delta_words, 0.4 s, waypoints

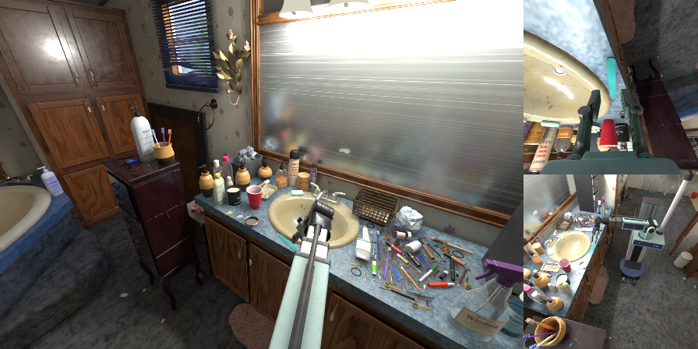R 158 673 686, -25 90 36, -82 0 -57, 34. Base. Camera 750, 0 46 89, 100 0 0

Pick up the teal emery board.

R left 6 down 63 away 10 ccw 2 close 4 B500500500
